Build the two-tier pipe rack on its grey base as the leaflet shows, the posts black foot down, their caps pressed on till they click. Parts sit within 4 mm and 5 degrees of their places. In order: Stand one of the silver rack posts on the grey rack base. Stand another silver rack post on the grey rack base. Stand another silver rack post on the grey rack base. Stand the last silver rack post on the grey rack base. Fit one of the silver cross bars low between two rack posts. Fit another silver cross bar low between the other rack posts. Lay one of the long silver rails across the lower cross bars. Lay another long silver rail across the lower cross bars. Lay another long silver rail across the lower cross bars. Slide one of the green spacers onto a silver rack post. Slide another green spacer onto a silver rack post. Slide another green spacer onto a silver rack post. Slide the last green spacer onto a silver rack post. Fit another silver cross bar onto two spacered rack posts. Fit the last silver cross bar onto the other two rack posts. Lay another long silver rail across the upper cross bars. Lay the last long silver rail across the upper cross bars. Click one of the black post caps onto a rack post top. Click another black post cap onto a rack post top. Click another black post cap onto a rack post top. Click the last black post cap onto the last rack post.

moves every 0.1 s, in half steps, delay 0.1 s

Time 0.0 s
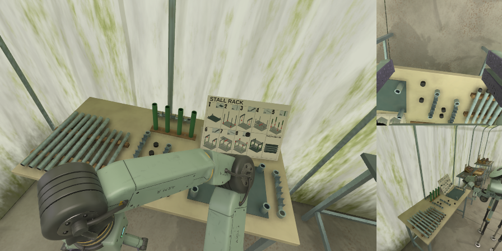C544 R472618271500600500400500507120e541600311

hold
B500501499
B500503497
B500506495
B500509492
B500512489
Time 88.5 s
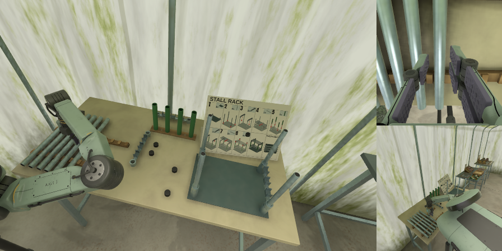C544 R391674387500600500598500479031e450625320

R499538498
R497538499
R500534500
R500530500
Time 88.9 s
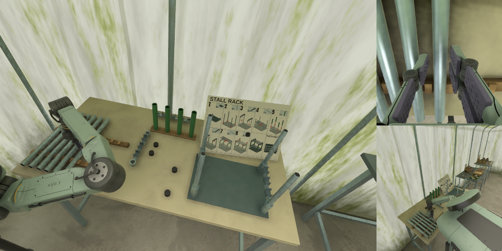C544 R390682387500600500598501479031e451628320

R500524500
R500514500
R500504500
hold
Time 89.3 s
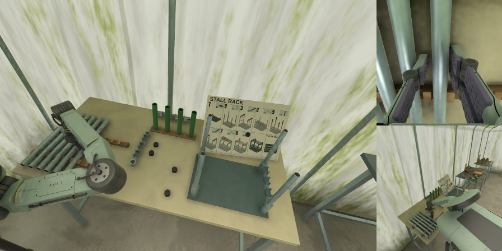C544 R390686387499600500598501479030e452630320

hold
R500500500500500500490
R498500501500500500469
hold
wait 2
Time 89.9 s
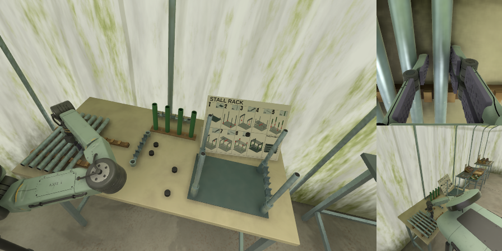C544 R390686387499600500598501479030e452630320

hold
hold
hold
hold
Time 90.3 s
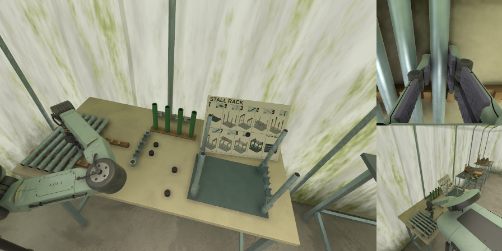C544 R390686387500600500598501479021e452630320

hold
hold
R500484500
R500466500
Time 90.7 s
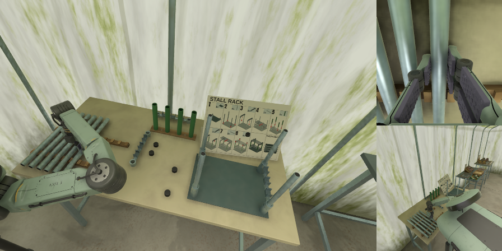C544 R390686387499600500598501479020e452630320

R503442501502502499500
R509422501506504500500
R522408502514512499500
R538402504523522500500
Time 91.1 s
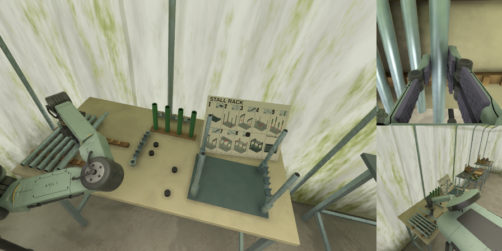C544 R391672387500600504597501477020e450625319

R547404505526526501500e497486437
R554404507526528501500
R557408510524530501500
R560412511523530504500
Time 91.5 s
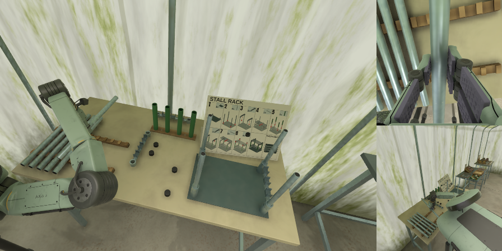C544 R402651388502598522591507459020e449621306

R566414511520532507500
R570422509518532508500
R576426513516534509500
R579432515515534511500
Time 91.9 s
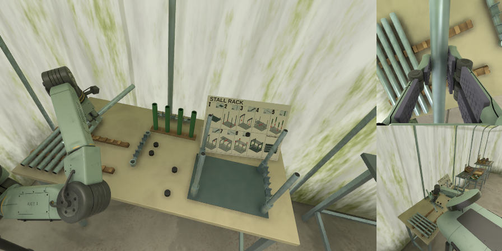C544 R416634391503594535578520440020e448618297

R583440515513532512500
R580450514511530513500
R563464512508524510500
R542478507505516507500
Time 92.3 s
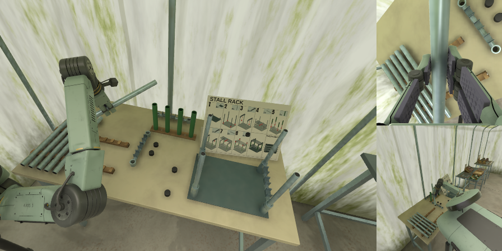C544 R433622394502591542560532426020e446616294

R519490504503506503500
hold
hold
hold
hold
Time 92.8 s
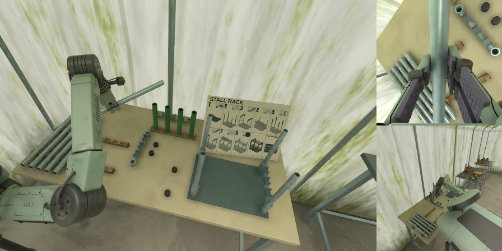C544 R437620394502590543556535425020e446616294

B500499499
B503495495
B507488486
R504500500 B512479476
B516471466
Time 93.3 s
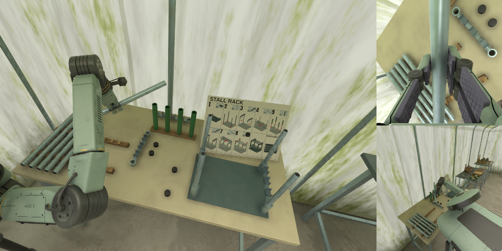C544 R441620393503590543554535424020e449616293

B519465460
B520463457
B521462456
B520463458
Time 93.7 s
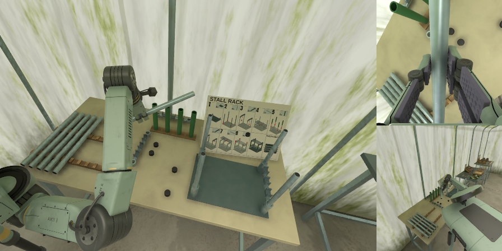C544 R472620381507590542545535418020e468616280

B518468463
B515473469
B511481477
B505490487
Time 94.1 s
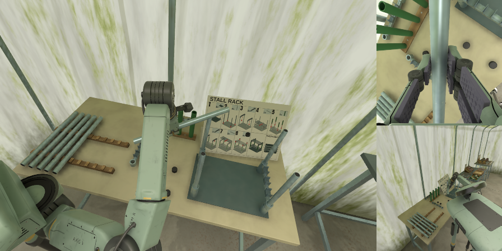C544 R501620365512590541536535413020e486616266

hold
hold
hold
hold
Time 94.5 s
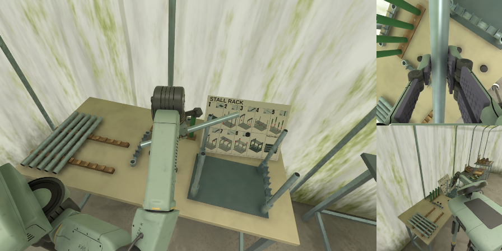C544 R506620361513590541534535413020e489616262

hold
hold
R516496501501504502500
R535494504502510503500
